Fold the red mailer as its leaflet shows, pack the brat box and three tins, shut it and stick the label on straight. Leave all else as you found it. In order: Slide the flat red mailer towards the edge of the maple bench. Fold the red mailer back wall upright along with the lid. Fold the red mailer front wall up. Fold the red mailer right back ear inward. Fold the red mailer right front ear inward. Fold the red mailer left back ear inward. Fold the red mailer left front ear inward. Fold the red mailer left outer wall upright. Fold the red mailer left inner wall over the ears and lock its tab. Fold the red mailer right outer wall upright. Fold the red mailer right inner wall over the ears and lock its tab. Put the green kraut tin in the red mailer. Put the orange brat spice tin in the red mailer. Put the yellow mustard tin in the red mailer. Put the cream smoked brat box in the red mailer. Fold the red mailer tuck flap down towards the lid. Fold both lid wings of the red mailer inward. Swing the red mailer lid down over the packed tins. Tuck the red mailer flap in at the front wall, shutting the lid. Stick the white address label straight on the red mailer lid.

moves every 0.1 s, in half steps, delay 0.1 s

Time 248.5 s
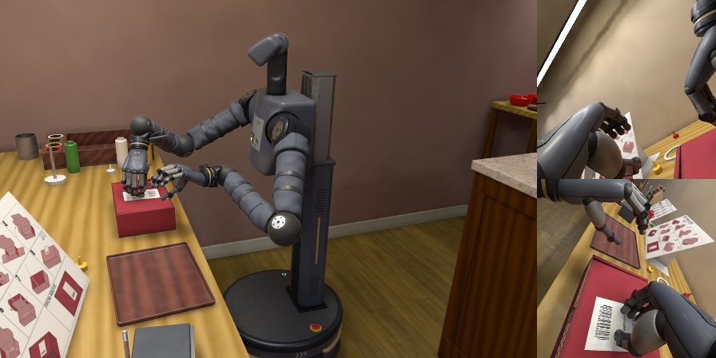C523 R400654595499600500502500400026t515526624i521567625m504567625r487567621l473570609e419643685 L424638558427550453541587528044t514483625i521424625m504424625r488424621l473421610e519648524

R536492514 L518494444
R537512515 L511496467
R519524510 L504496486
R505524503
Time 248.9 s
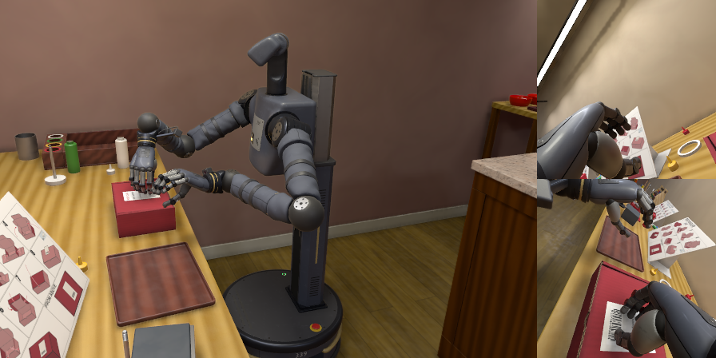C523 R407653597499600500502500400025t515527624i521567626m504567625r487567621l473570609e419645687 L428636545427550453541587528044t514483625i521424625m504424625r488424621l473421610e531633517

R500514500 L500502500
hold
hold
hold
hold
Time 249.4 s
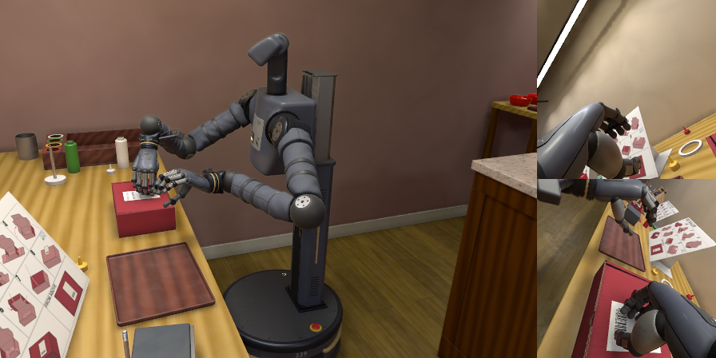C523 R408654598499600499501499400025t515527624i521566625m504566625r487567621l473570609e420646688 L428636545427550453541587528044t514483625i521424625m504424625r488424621l473421610e531633517

hold
L499500499
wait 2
Rm500501500 L500500500
Rt501501501
R499510501i501501500 Lt501503500i500496500m500496500r500496500l500496499
R499492501 L499502499t501512500i500487500m500487500r500487500l500490500
R497470505t501496500i501505500m500504500r500504500l500503500 Lt500513500i500486500m500486500r500486500l500490499
R489454533t500487500i500512500m500512500r500512500l500511500e474462531
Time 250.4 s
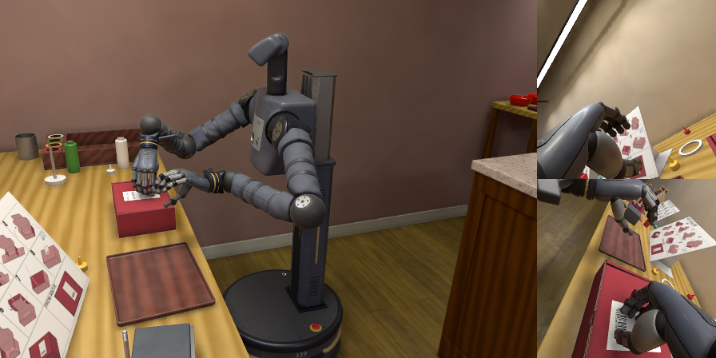C523 R408654598500600500502500400024t515528625i522567625m504567625r487567621l473570609e420645688 L428636545427550453541587528054t515488625i521419625m504419625r488418621l473416610e531632517

R483454566t499479499i499519500m500518500r500520500l500519500e472464562 Ll500496499
R477464589t499480499i499518500m500518500r500519500l500516499
R474476598
R474482600l500504499
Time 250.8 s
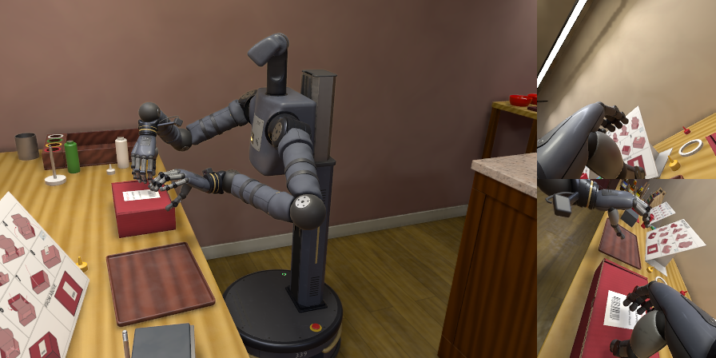C523 R404645610499600500502500400062t515508624i521586626m504585625r487586622l472589609e415640698 L428636545427550453541587528072t515497625i521409625m504409625r488409621l473410609e531632517

R474482600m500502500
R474482600
R476482593
R480486574
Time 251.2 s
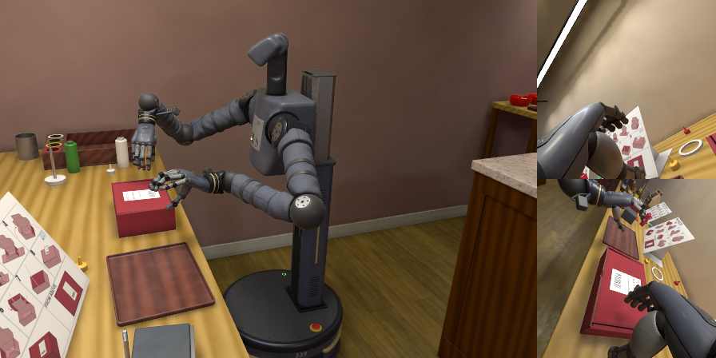C523 R398641632499600500502500400073t515503624i521591626m504591625r487591622l473591609e416639716 L428636545427550453541587528073t515497625i521409625m504409625r488409621l473409609e531632517

R486490550
R493494525
R498498510
hold
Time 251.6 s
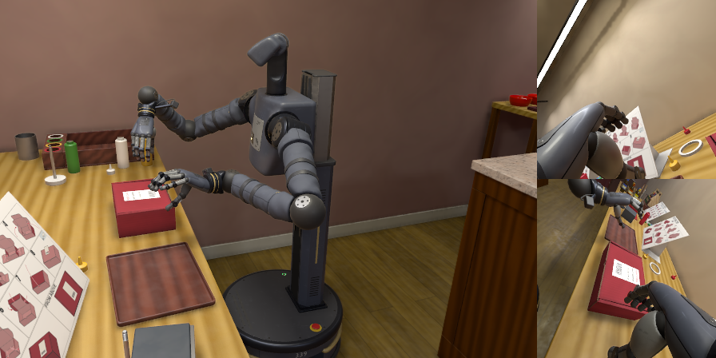C523 R395638644499600500502500400073t515503624i521591626m504591625r487591622l473591608e418638724 L428636545427550453541587528073t515497625i521409625m504409625r488409621l473409609e531632517

hold
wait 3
L501498501
hold
hold
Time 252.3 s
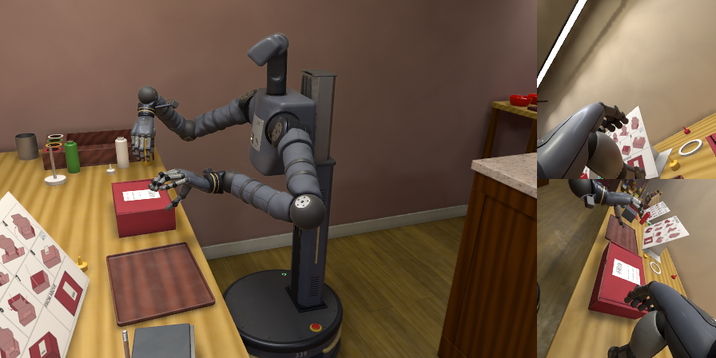C523 R395638644499600500502500400073t515503624i521591626m504591625r487591622l473591608e418638724 L428636545427550453541587528073t515497625i521409625m504409625r488409621l473409609e531633517

hold
hold
hold
hold
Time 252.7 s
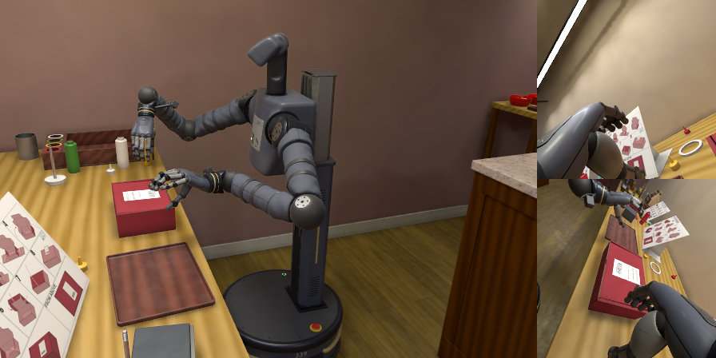C523 R395638644499600500502500400073t515503624i521591626m504591625r487591622l473591608e418638724 L428636545427550453541587528073t515497625i521409625m504409625r488409621l473409609e531633517

hold
hold
hold
hold
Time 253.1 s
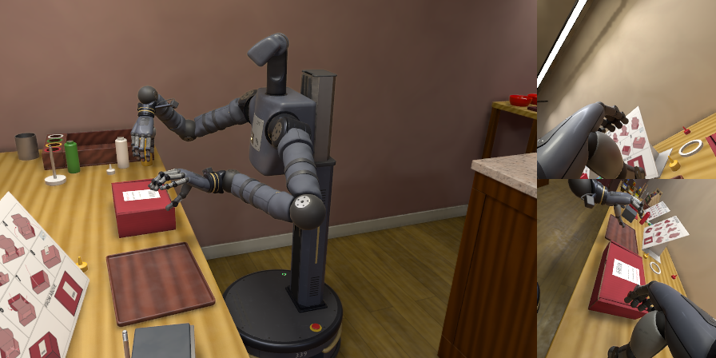C523 R395638644499600500502500400073t515503624i521591626m504591625r487591622l473591608e418638724 L428636545427550453541587528073t515497625i521409625m504409625r488409621l473409609e531633517

done
